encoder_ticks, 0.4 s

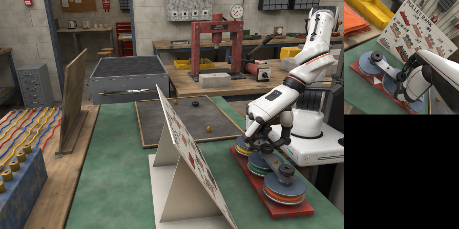R joints -53 8 99 -51 60 48, 484 431 95, 0 0 -100, 99 10 0, 24, tips 24 34 155, 23 99 157, 8 62 106, -14 57 94, -30 56 85. Torso joints 347. Base. Camera 854 1090 501, -12 -92 -37, -99 14 -3
1440,2142,3176,1470,2730,2598,24,24,34,155,23,99,157,8,62,106,-14,57,94,-30,56,85,347,0,0,2048

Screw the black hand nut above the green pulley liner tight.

1440,2142,3176,1470,2729,2599,20,24,39,155,24,95,157,8,62,106,-15,57,94,-30,56,85,347,0,0,2048
